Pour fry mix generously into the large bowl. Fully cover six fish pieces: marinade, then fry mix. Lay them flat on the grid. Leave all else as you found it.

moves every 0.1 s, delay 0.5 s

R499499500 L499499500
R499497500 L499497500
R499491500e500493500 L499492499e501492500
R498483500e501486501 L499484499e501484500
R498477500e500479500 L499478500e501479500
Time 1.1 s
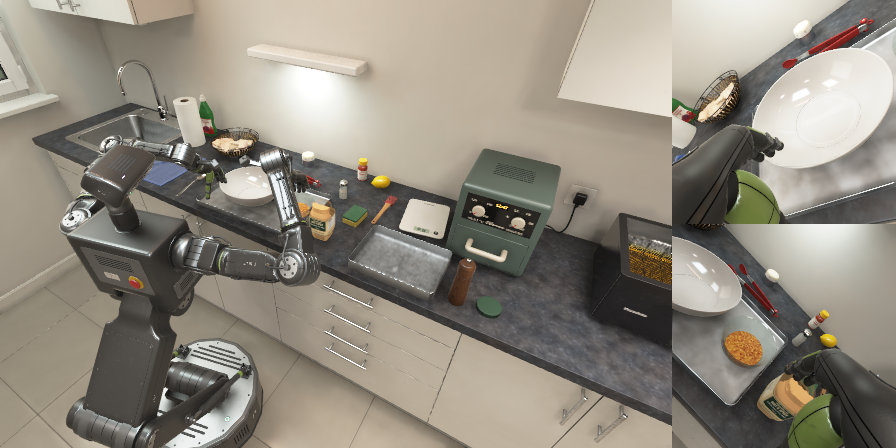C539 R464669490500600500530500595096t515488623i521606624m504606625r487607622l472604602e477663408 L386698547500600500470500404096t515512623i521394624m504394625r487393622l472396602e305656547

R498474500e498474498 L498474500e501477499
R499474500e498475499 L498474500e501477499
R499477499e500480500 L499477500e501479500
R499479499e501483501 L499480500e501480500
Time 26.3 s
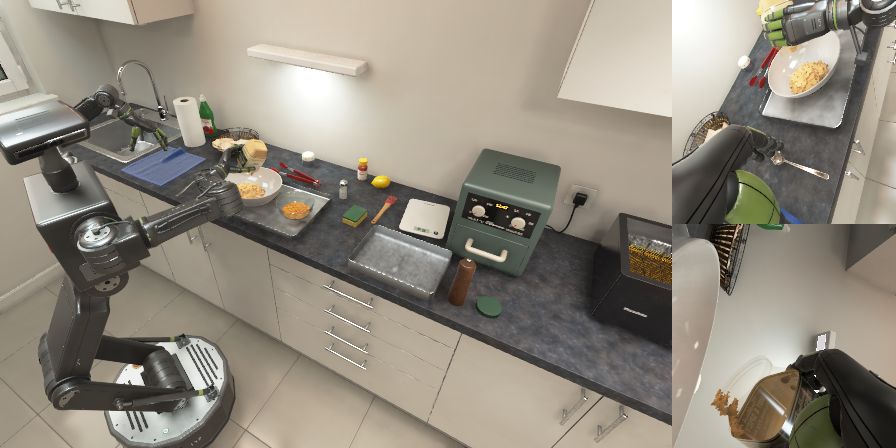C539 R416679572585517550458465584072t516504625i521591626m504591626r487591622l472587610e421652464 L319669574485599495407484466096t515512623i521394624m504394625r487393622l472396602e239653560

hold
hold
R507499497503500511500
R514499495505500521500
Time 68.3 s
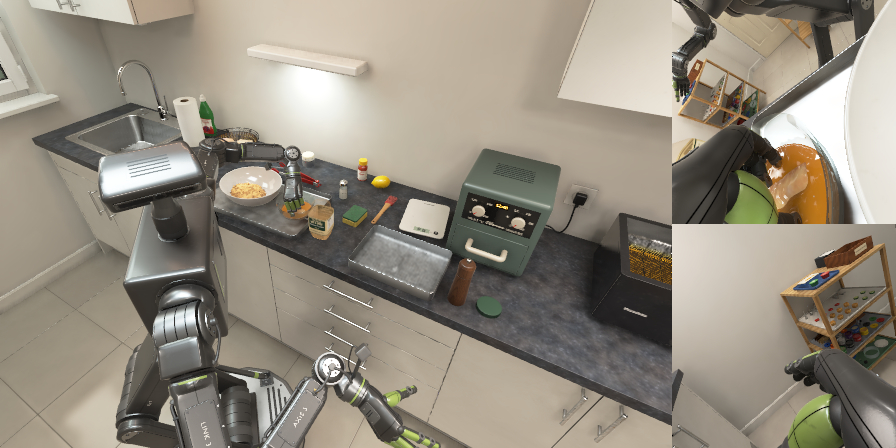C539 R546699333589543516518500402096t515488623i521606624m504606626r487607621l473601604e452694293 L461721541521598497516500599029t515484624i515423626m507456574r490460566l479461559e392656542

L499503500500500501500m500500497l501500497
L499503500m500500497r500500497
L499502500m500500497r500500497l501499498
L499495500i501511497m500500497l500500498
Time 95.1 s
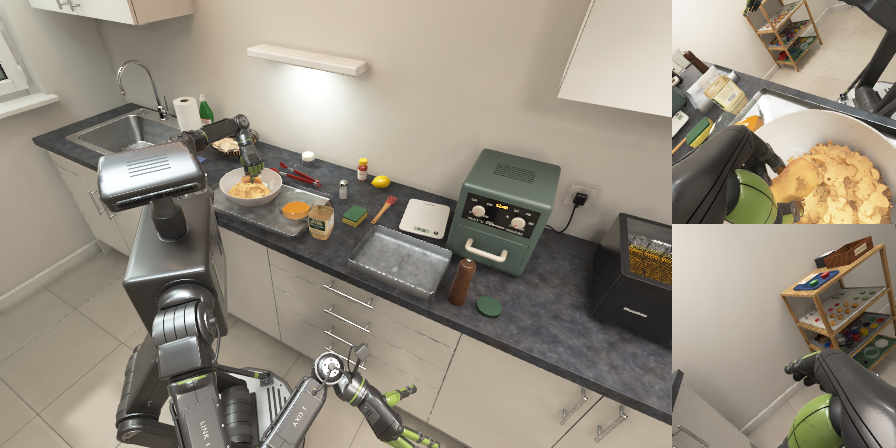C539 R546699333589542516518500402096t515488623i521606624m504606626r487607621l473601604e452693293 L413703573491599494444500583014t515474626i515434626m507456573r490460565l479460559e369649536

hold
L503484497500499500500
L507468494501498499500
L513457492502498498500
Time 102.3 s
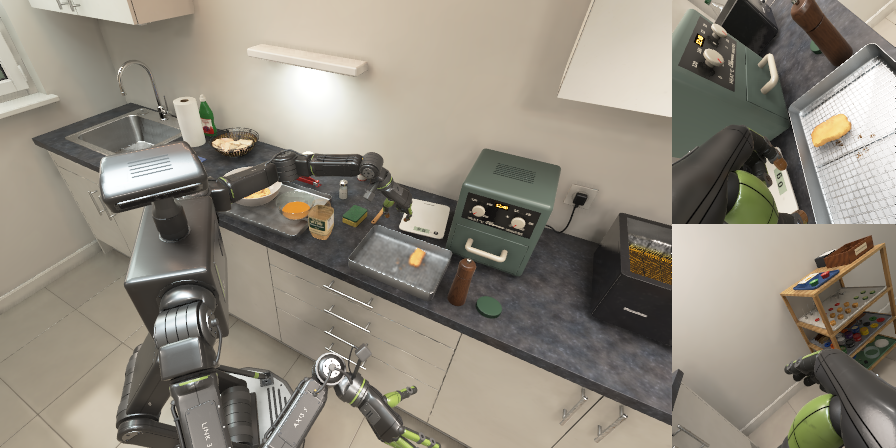C539 R546699333589542516518500402096t515488623i521606624m504606626r487607621l473601604e451693292 L551692496501597523404495528031t515485625i515422625m507456574r491460566l479461560e459654516

L455494548501489502500
L455494547501488502500
L455493547501488503500
L455493547501489503500e463495508
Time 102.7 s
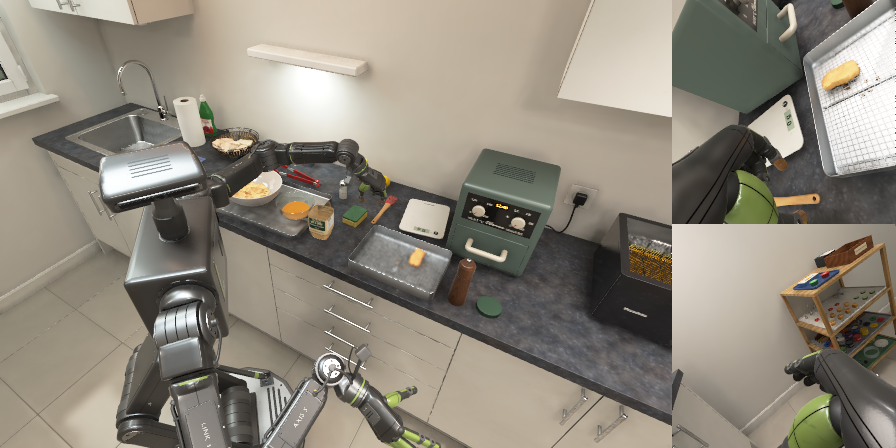C539 R546699332589543516518500402096t515488623i521606624m504606626r487607621l473601604e451693292 L534690515494597524401491513031t515485625i515422625m507456574r491460566l479461560e442653531

L456493547501489502500
L456494547502488502500
L455494548502488503500
L455493548501488503500
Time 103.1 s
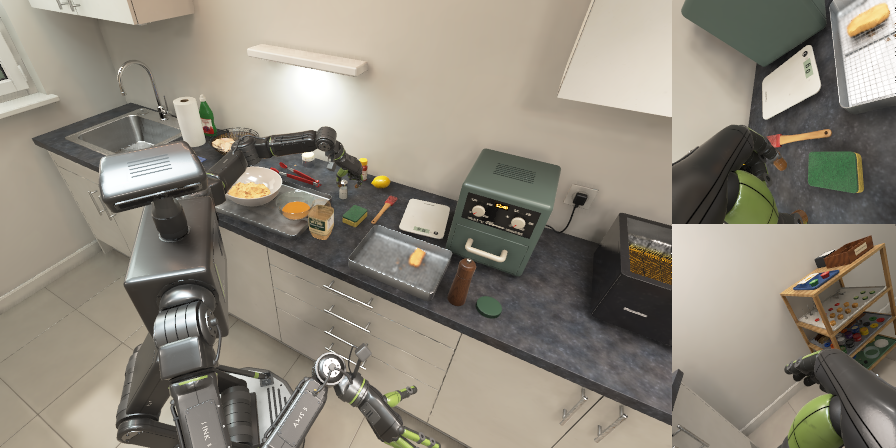C539 R546699333589542516518500402096t515488623i521606624m504606626r487607621l473601604e451693292 L511687539486596523401488492031t515485625i515422625m507456574r491460566l479461560e423653539

L456493547501489502500
L456494547502489502500
L455494547502488502500
L455493546501488502500
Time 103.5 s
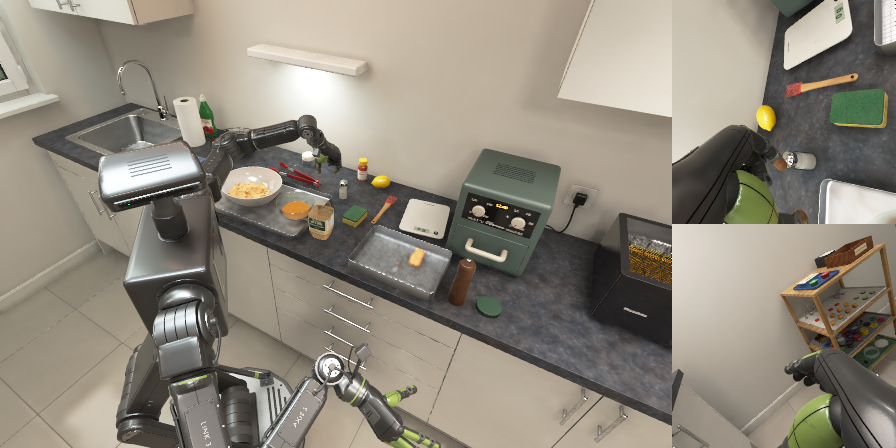C539 R546699333589542516518500402096t515488623i521606624m504606626r487607621l473601604e451693293 L492684560479595522404485475031t515485625i515422625m507456574r491460566l479461560e407652542

L458493544501489502500
L466494536502491502500
L476496525502494502500
L488497511501497501500
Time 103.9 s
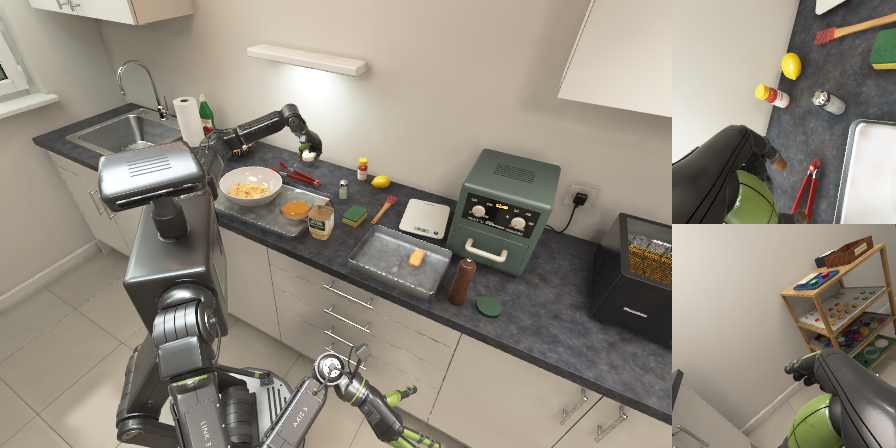C539 R546699333589543516518500402096t515488623i521606624m504606626r487607621l473601604e451693293 L474682579473594520410483460031t515485625i515422625m507456574r491460566l479461560e396652542

hold
L499498499
hold
hold
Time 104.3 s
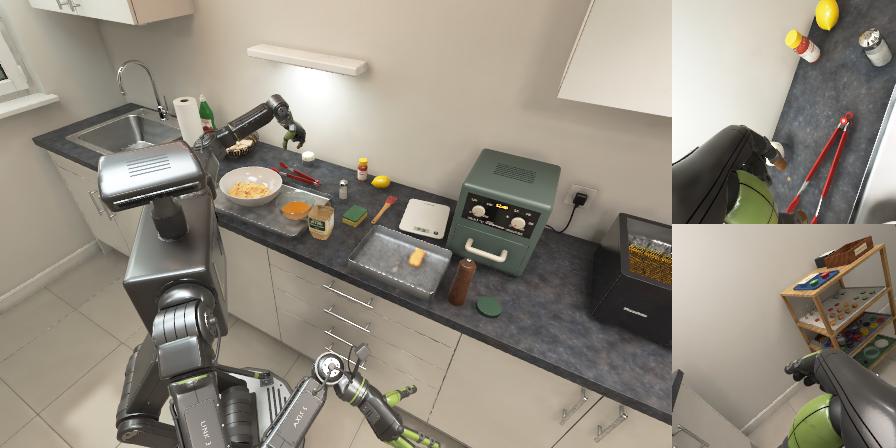C539 R546699333589542516518500402096t515488623i521606624m504606626r487607621l473601604e451693293 L455680600467593516419481445031t515485625i515422625m507456574r491460566l479461560e391652542

B499502500
B496506500
B492513500
B487520500
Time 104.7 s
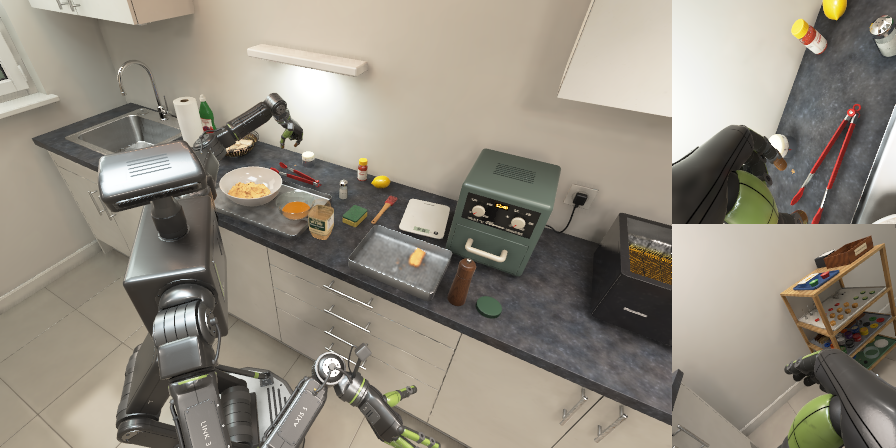C539 R546699333589543516518500402096t515488623i521606624m504606626r487607621l473601604e451693293 L453679602466593516420480443031t515485625i515422625m507456574r491460566l479461560e391652542

B482527500
B478534500
B474540499
L499500501 B471544499
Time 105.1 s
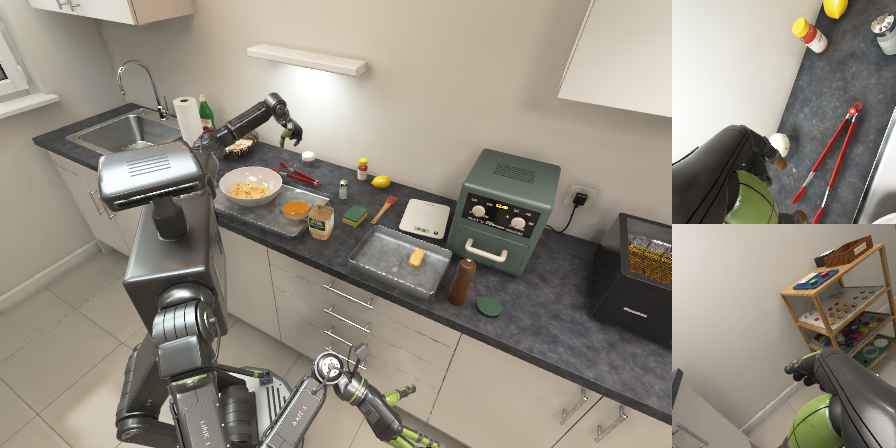C539 R545699334589543516518500402096t515488623i521606624m504606626r487607621l473601604e451693294 L452679603466592516420480443031t515485625i515422625m507456574r491460566l479461560e390652543

B468548500
B466552500
B465555499
B464556499
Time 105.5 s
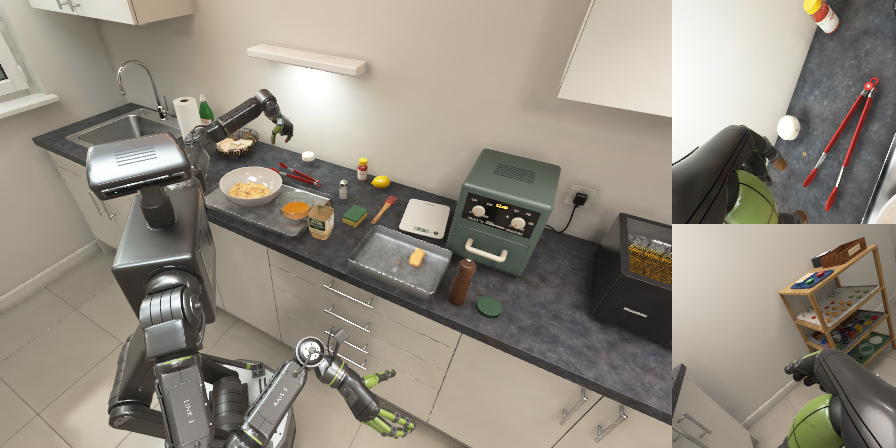C539 R533699344589542516518500402096t515488623i521606624m504606626r487607621l473601604e441693303 L441679613466593516420480443031t515485625i515422625m507456574r491460566l479461560e379652552

B462557500
B462557500
B463557500
B464555499
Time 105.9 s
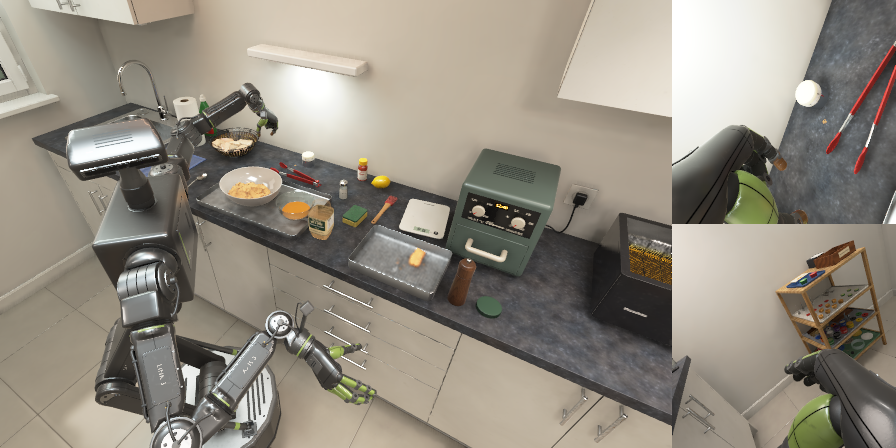C539 R514699362589543516518500402096t515488623i521606624m504606626r487607621l473601604e422693320 L422679631466593516420480443031t515485625i515422625m507456574r491460566l479461560e361652569

B466552499
B468549500
B471545500
L501498498 B474539500
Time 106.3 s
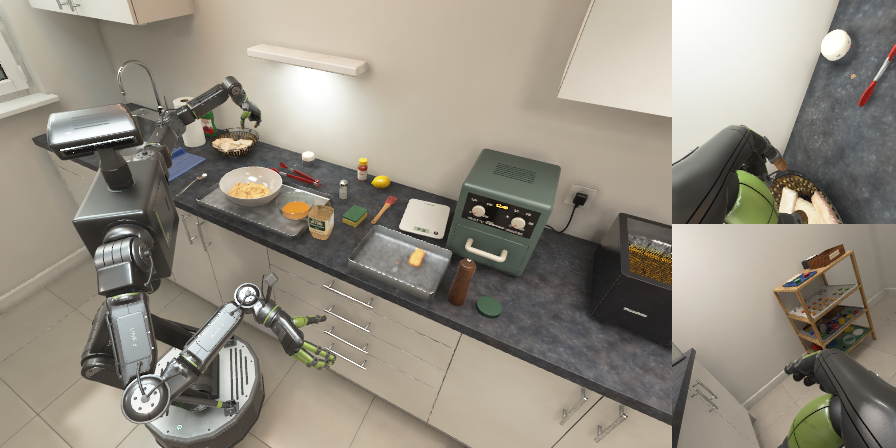C539 R492699384589542516517500402096t515488623i521606624m504606626r487607621l473601604e400693341 L400679653466593516420480444031t515485625i515422625m507456574r491460566l479461560e340652590

B478533500
B482528500
B487522499
B491514499
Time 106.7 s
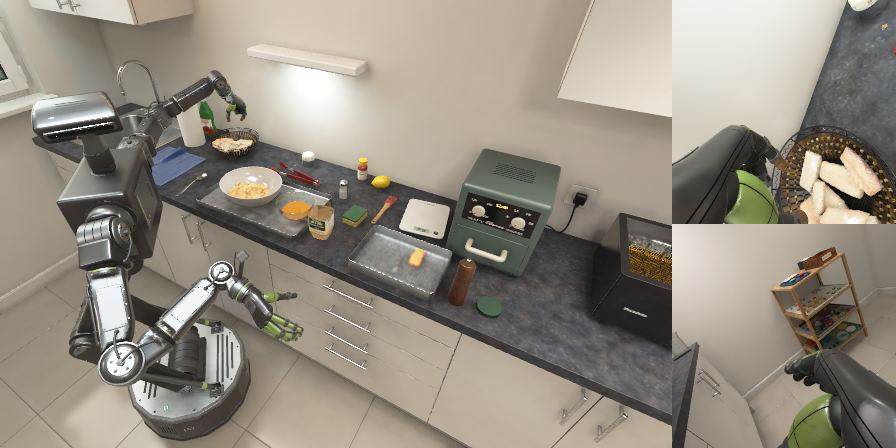C539 R472699402589542516517500402096t515488623i521606624m504606626r487607621l473601604e380693360 L380679672466593516420480444031t515485625i515422625m507456574r491460566l479461560e320652610

B495507500
hold
hold
hold
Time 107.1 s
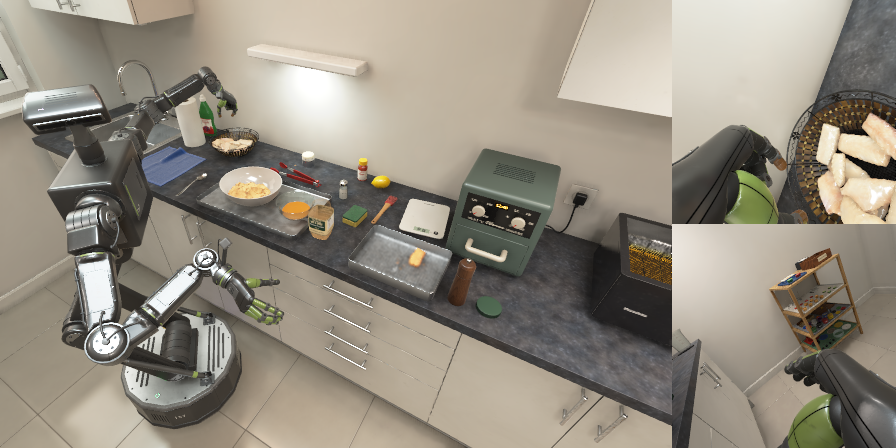C539 R459699414589542515517500401096t515488623i521606624m504606626r487607621l473601604e366693373 L368679683466593516420481444031t515485625i515422625m507456574r491460566l479461560e307652623

hold
hold
hold
hold
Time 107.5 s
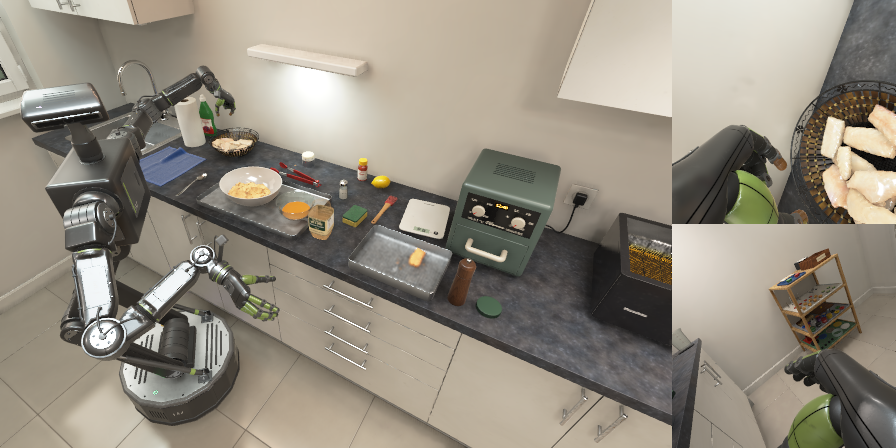C539 R457699416589542515517500401096t515488623i521606624m504606626r487607621l473601604e363693376 L366679686466593516420481444031t515485625i515422625m507456574r491460566l479461560e303652626

hold
hold
hold
L495504506496500496500
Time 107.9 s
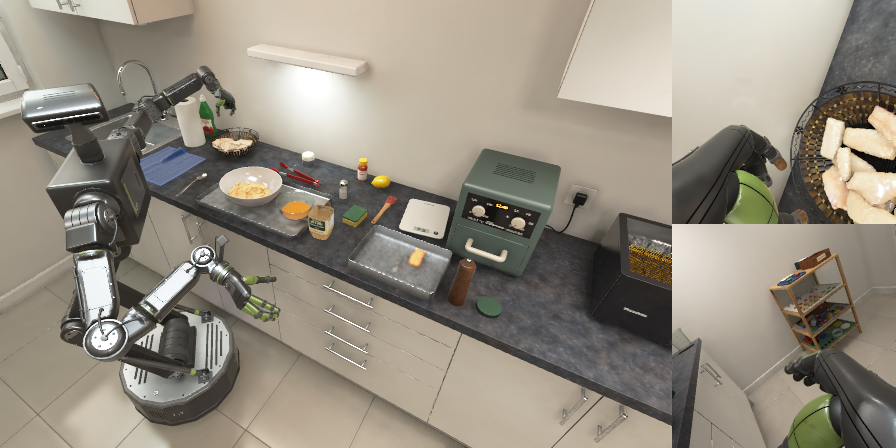C539 R458699416589542516517500401096t515488623i521606624m504606626r487607621l473601604e363693376 L367679685466593516420480444031t515485625i515422625m507456574r491460566l479461560e304652626

L490511514492500492500
L486516519490500489500
L485518521488501488500
L486516520489501489500
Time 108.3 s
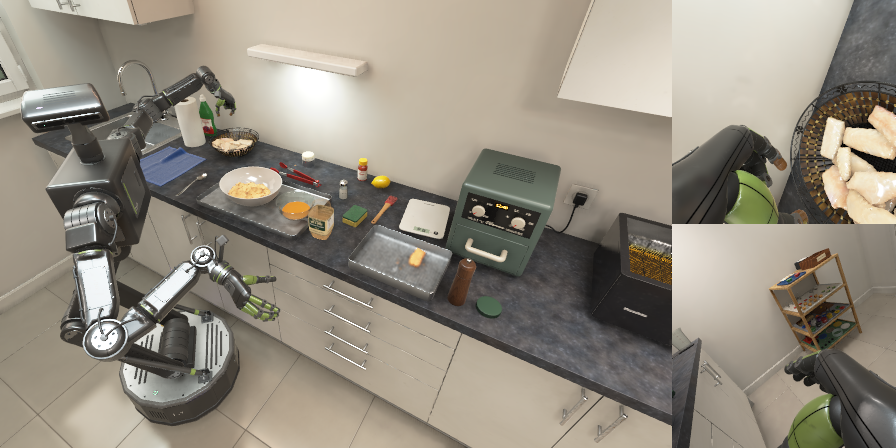C539 R457699416589542516517500401096t515488623i521606624m504606626r487607621l473601604e363693376 L367679685466593516420480444031t515485625i515422625m507456574r491460566l479461560e304652626

L490512516492500491500
L494506508496500495500
L498501501499500498500
hold
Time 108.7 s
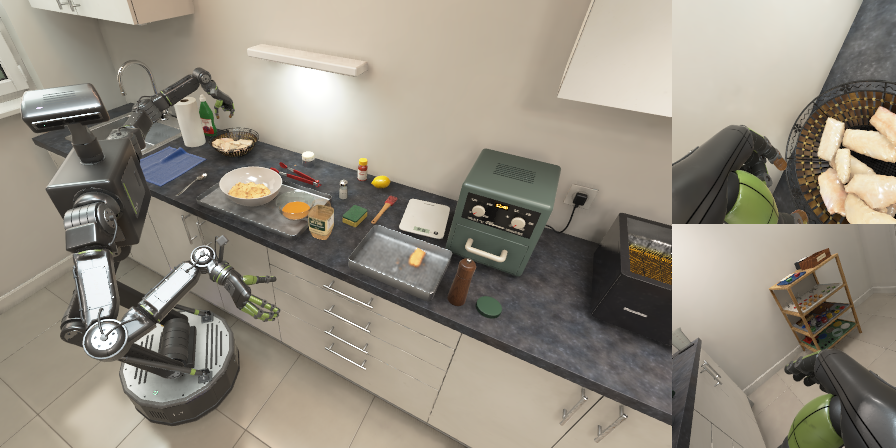C539 R457699416589543516517500401096t515488623i521606624m504606626r487607621l473601604e363693376 L363685692478597504417483446031t515485625i515422625m507456574r491460566l479461560e303652626

hold
hold
hold
hold
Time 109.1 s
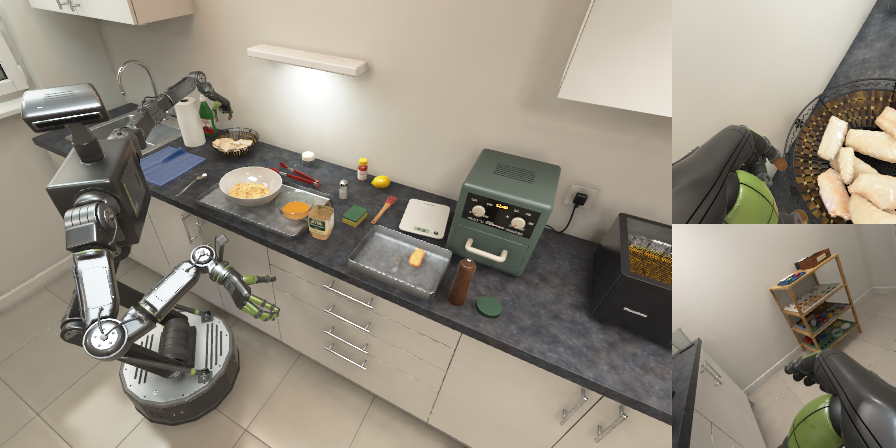C539 R457699416589543516517500401096t515488623i521606624m504606626r487607621l473601604e363693376 L360691697488599493415486449031t515485625i515422625m507456574r491460566l479461560e307652626

L508505490502508500500
L517513481504517499500
L523519474506523499500
L526522471507526498500
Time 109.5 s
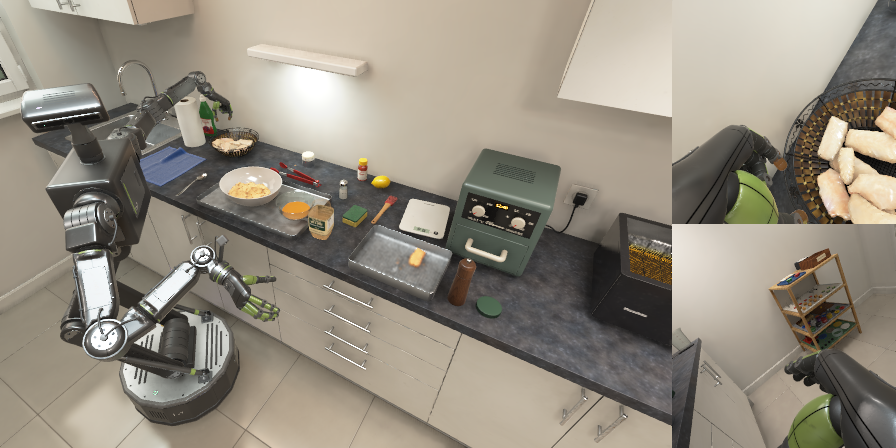C539 R457699416589543515517500401096t515488623i521606624m504606626r487607621l473601604e363693376 L359691697488599493415487448031t515485625i515422625m507456574r491460566l479461560e307652626

L527524469507528498500
L526523470507527498500
L524520473507524498500
L519516478505519498500
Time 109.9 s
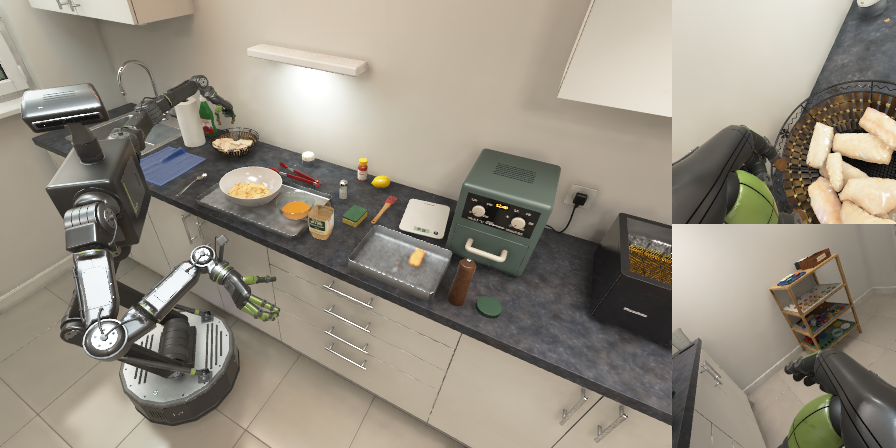C539 R457699416589542516517500401096t515488623i521606624m504606626r487607621l473601604e363693376 L364695692488599499408489463031t515485625i515422625m507456574r491460566l479461560e305653626

L510509487503511499500
hold
L499498499
hold
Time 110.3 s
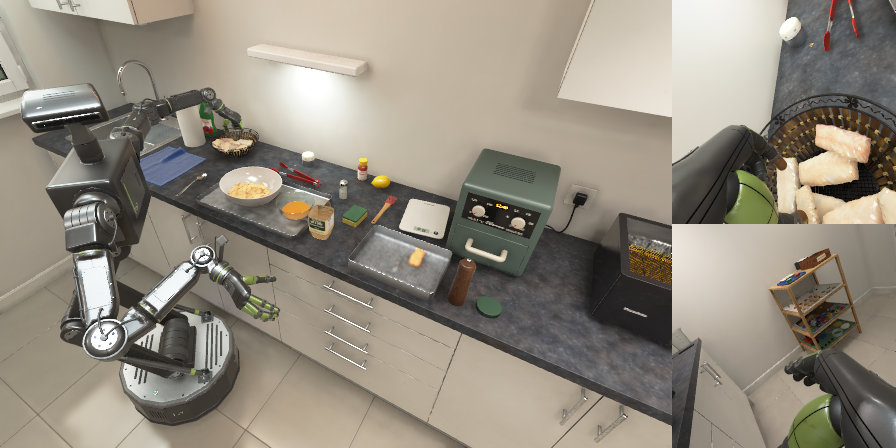C539 R457699416589543515517500401096t515488623i521606624m504606626r487607621l473601604e363693376 L376706680493599514400493503031t515485625i515422625m507456574r491460566l479461560e302654626

hold
hold
hold
hold
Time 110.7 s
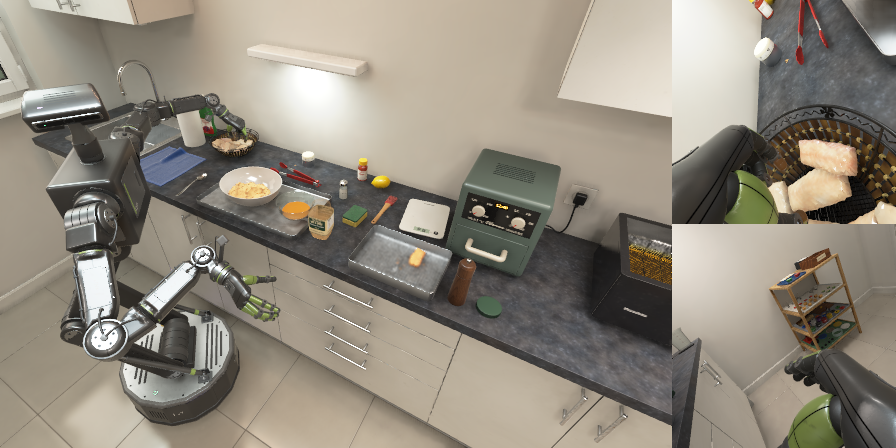C539 R458699416589543516517500401096t515488623i521606624m504606626r487607621l473601604e363693376 L380710676497598518402494516031t515485625i515422625m507456574r491460566l479461560e302655626

L500509499
L500519498
L499521498
L499518499
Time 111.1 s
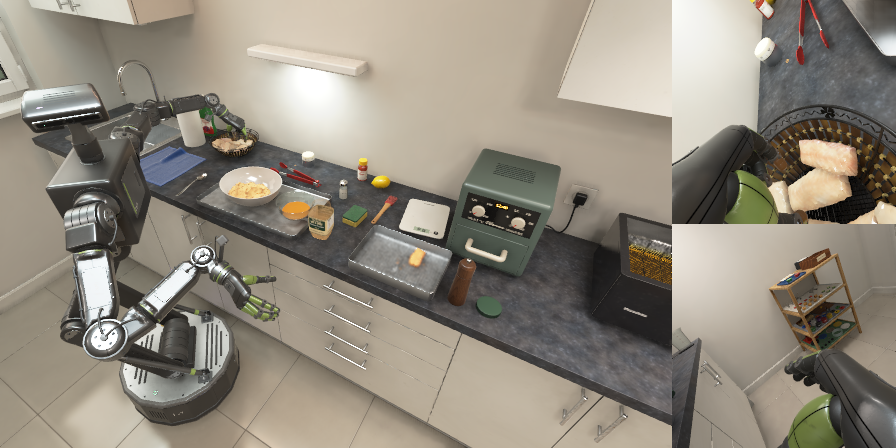C539 R457699416589543516517500401096t515488623i521606624m504606626r487607621l473601604e363693376 L380709676497598518402494516031t515485625i515422625m507456574r491460566l479461560e302655626

L499515499
L499512498
L499506498
L499501499
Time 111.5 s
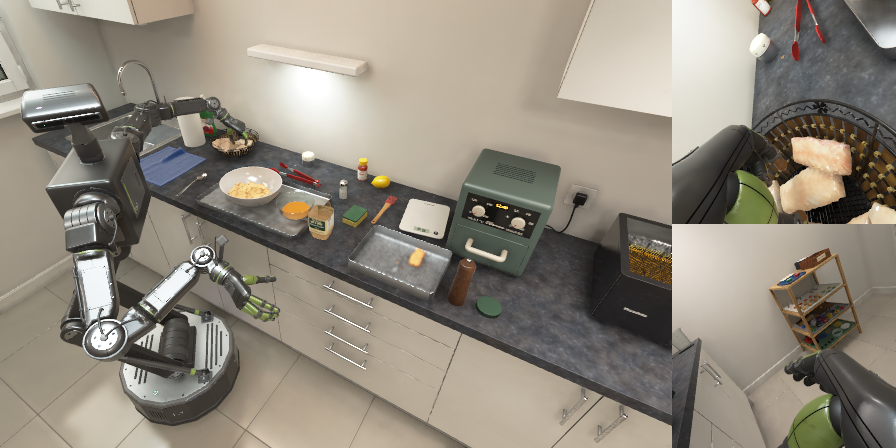C539 R457699416589543516517500401096t515488623i521606624m504606626r487607621l473601604e363693376 L380715676497598518402494516031t515485625i515422625m507456574r491460566l479461560e303655626

hold
hold
hold
Lt499500500
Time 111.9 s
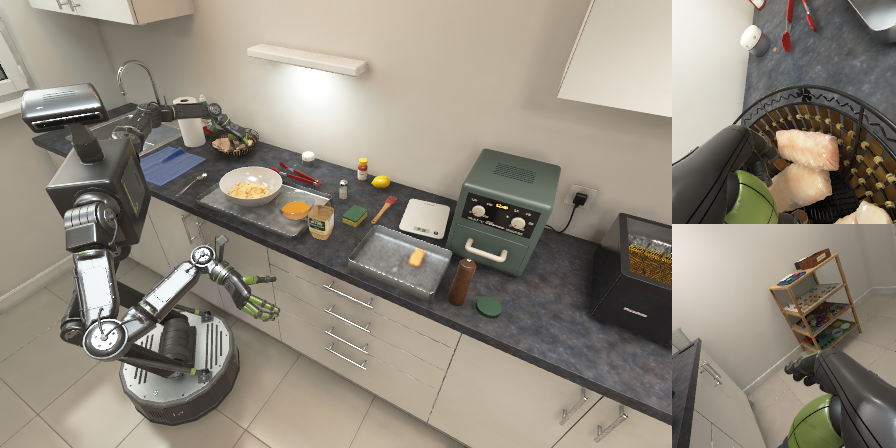C539 R457699416589543515517500401096t515488623i521606624m504606626r487607621l473601604e363693376 L380722675497598518401494516031t515485625i515422625m507456574r491460566l479461560e303656626

Lt499492500i500507500
Lt500487500i500512500
L500499499i500512500
Lt501497499i501503499
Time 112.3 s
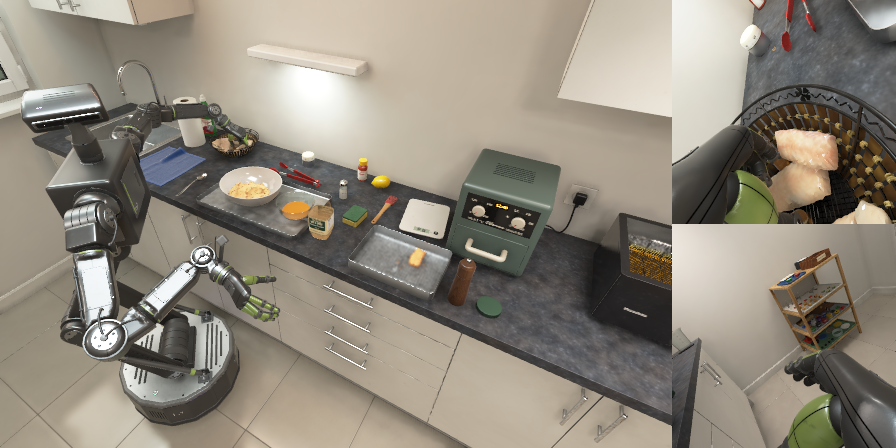C539 R457699416589543516517500401096t515488623i521606624m504606626r487607621l473601604e363693376 L380722675497598518401494516031t515485625i515422625m507456574r491460566l479461560e304657626

Lt501491498i502509498m500500499r500500499l500499499
Lt501486497i502514497m500500497r500500497l501500497
Lt501484497i501516497l501499497
Lm500500497r500500497
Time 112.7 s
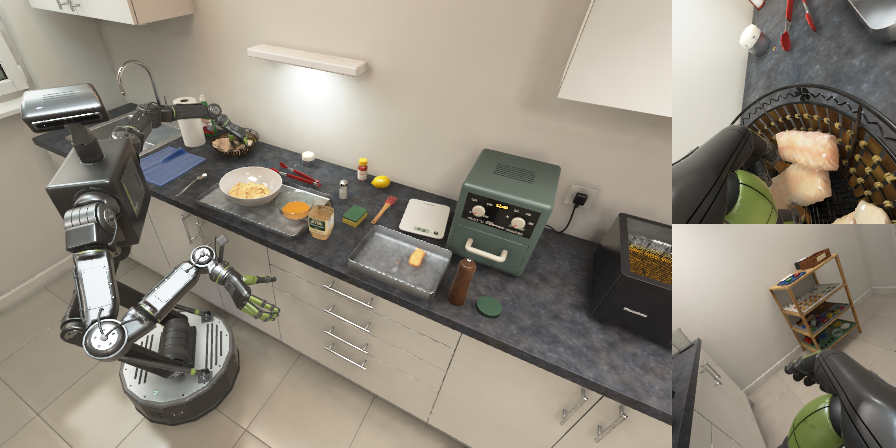C539 R457699416589543515517500401096t515488623i521606624m504606626r487607621l473601604e363693376 L380722675497598518402494516022t514479625i514427626m507456574r491460566l479461560e304657626

Lm500500497r500500497l501500497
Lm500500497l500500498
Lt501488497m500500497r500500497l500500498
Lm500500497r499500497l500500498
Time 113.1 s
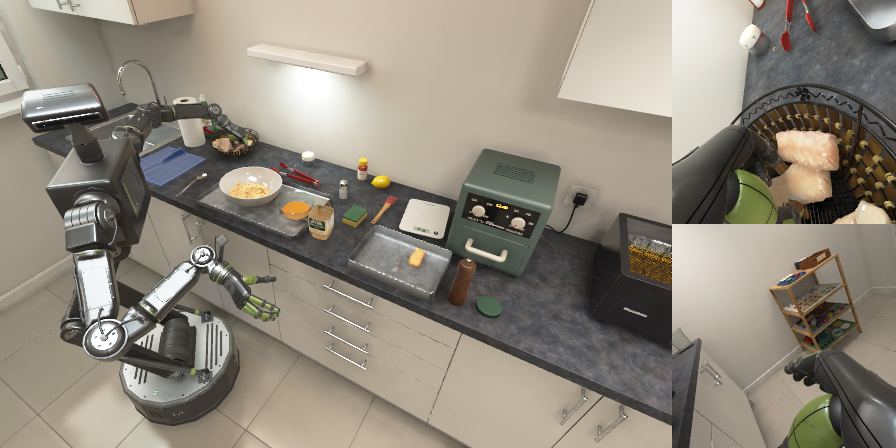C539 R457699416589543515517500401096t515488623i521606624m504606626r487607621l473601604e363693376 L380722676497598518402494516017t515475624i515431625m507456572r491460564l479461558e304657626

Lm500500497l500499498
Lm500500497r500499497l500499498
L499497499m500500497r500499498l500499498
L500491499m500499498
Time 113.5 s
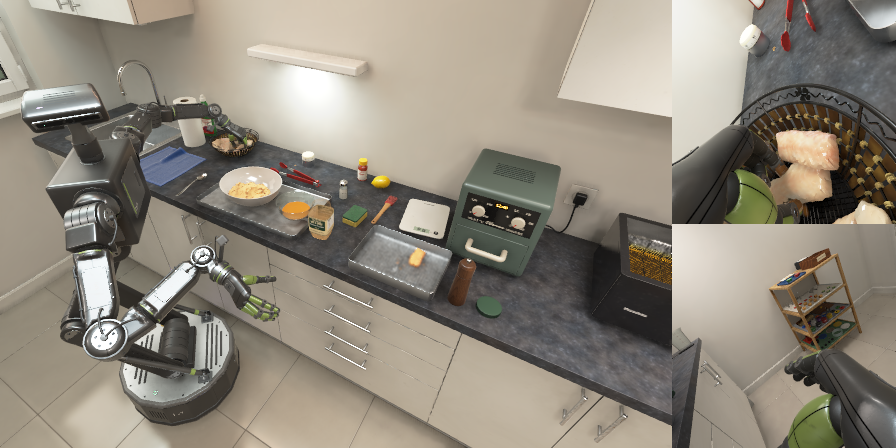C539 R457699416589543515517500401096t515488623i521606624m504606626r487607621l473601604e363693376 L380722676497598518402494516014t515474624i515433625m507456569r491460561l479461555e304657626

L500483499r500499499l500499499
L499473498500500499500
L498465498501500497500r500498499l500499499
L498460498501500497500
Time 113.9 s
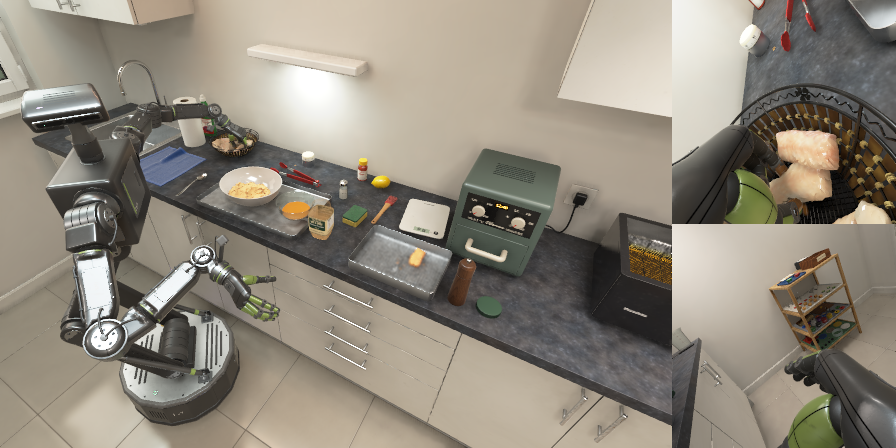C539 R457699416589543515517500401096t515488623i521606624m504606626r487607621l473601604e363693376 L380722676497598518402494516013t515473624i515433625m507456565r490460558l479460553e304657626

L498457498501500497500
L498460498502500497500r499499500
L499468499502500497500
L499482499
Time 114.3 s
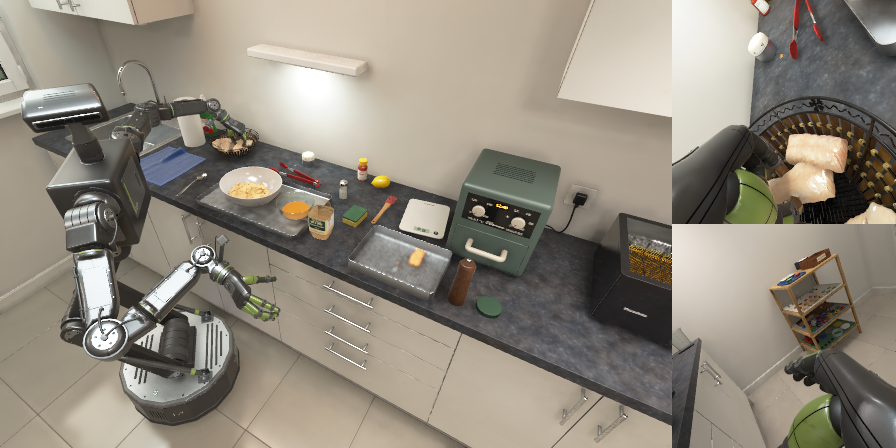C539 R458699416589543515517500401096t515488623i521606624m504606626r487607621l473601604e363693376 L380714675498598518401495516013t515473624i515434625m507455563r490459556l478459551e302655626

hold
hold
hold
hold
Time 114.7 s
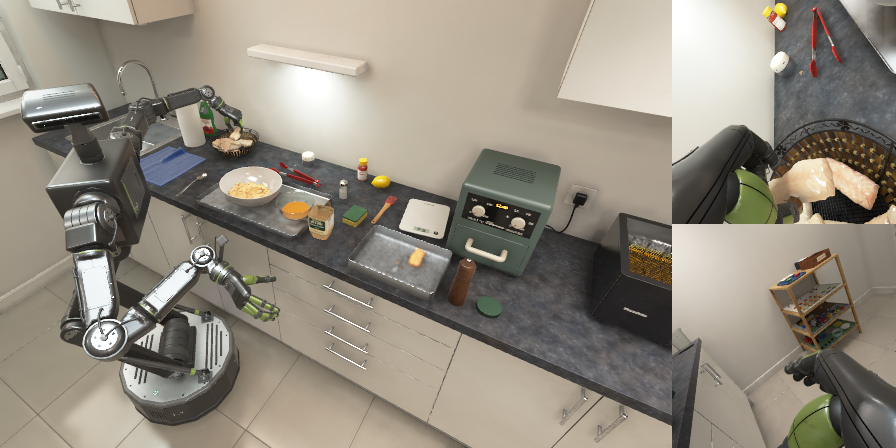C539 R457699416589542515517500401096t515488623i521606624m504606626r487607621l473601604e363693376 L380697675503598521401499516013t515472624i515434625m507455563r490457556l478458551e298653625

hold
hold
L498498487500501500500i502511497
L496498473500502500500
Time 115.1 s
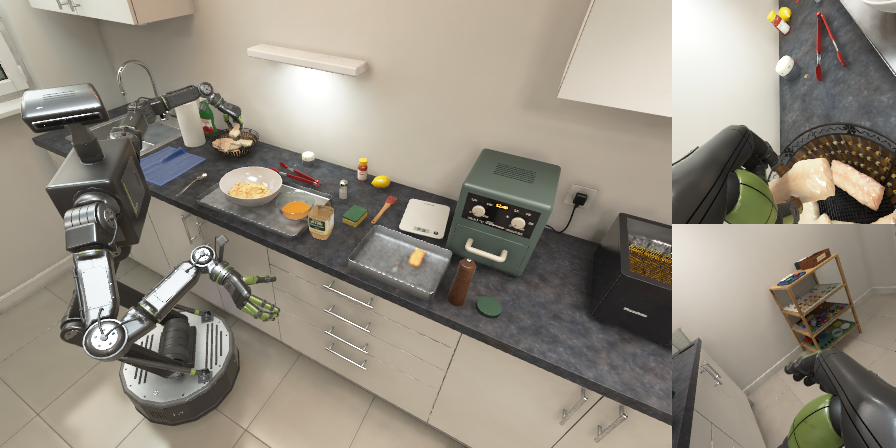C539 R457699416589543515517500401096t515488623i521606624m504606626r487607621l473601604e363693376 L380694675504598521401500516013t515472624i515434625m507455563r490457556l478458551e298653625

L493497459500503500500e472496493
L491497448500504500500e469496491
L490497442500504500500e469496489
L491498441499504500500e472493488
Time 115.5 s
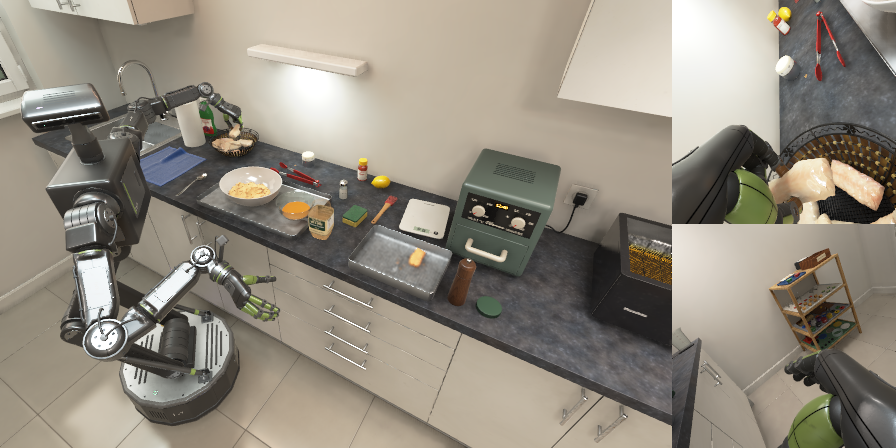C539 R457699416589543515517500401096t515488623i521606624m504606626r487607621l473601604e363693376 L380694675504598521401500516013t515472624i515434625m507455563r490457556l478458551e298653625

L491499442499504500500e475493488
L492498446500503500500e479494489
L494498456499503500500e486496492
L495499468
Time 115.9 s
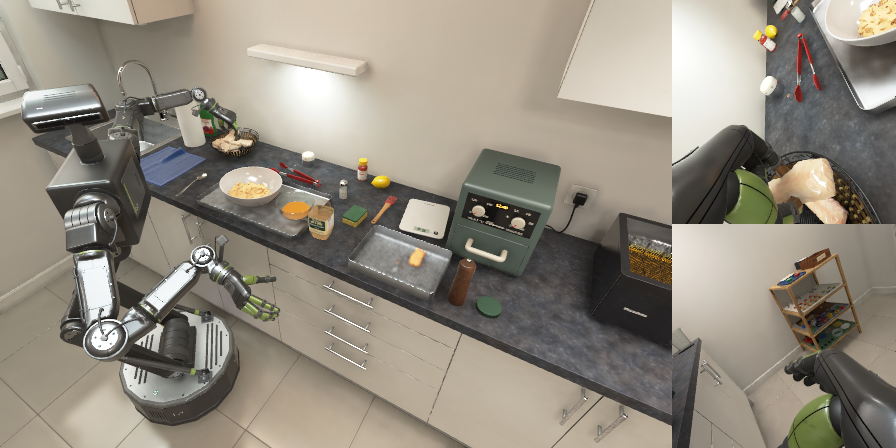C539 R457699416589542515517500401096t515488623i521606624m504606626r487607621l473601604e363694376 L377694656504598521402500521013t515472624i515434625m507455563r490457556l478458551e287651622

L498499483
L500499495500501500500
hold
hold
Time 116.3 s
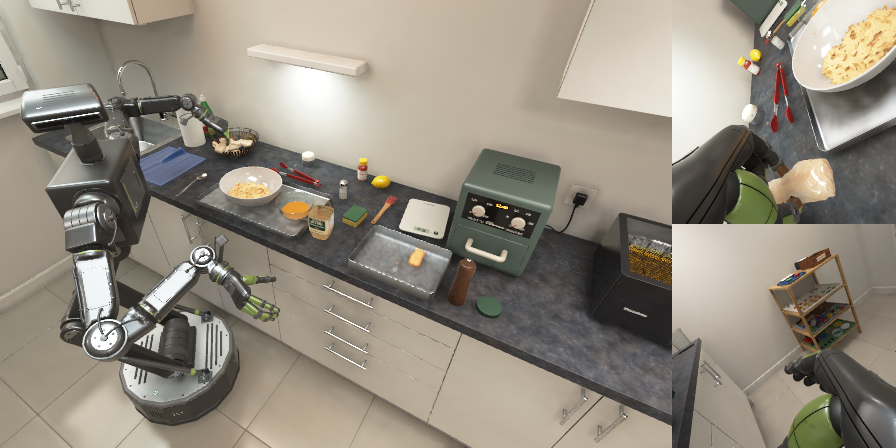C539 R457699416589542515517500401096t515488623i521606624m504606626r487607621l473601604e363693376 L373694632506598521403500526013t515472624i515434625m507455563r490457556l478458551e275648617

hold
hold
hold
B502497500
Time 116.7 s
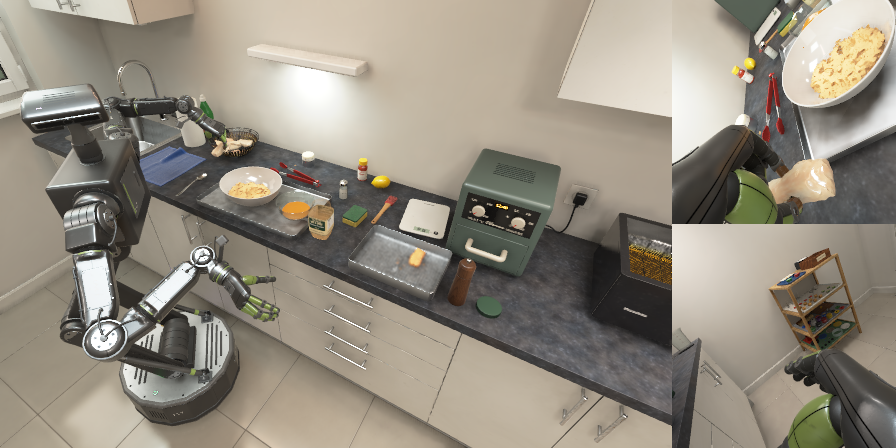C539 R457699416589542516517500401096t515488623i521606624m504606626r487607621l473601604e363694376 L372694626506598520404500528013t515472624i515434625m507455563r490457556l478458551e273647615

B506491500
B511484500
B515477500
B520470500
